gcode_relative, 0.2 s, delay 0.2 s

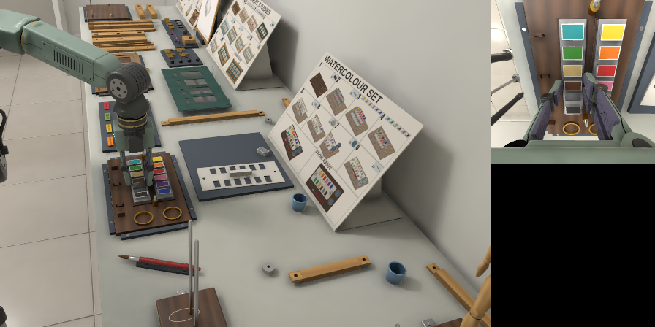R 515 138 41, 0 0 -100, 100 -1 0, 35. Base. Camera 460 -692 667, 30 76 -58, 94 -32 7

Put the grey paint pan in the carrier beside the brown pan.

G91 G1 X14.4 Y3.1 Z16.1 A0.0 B0.0 C-2.7 S35.5
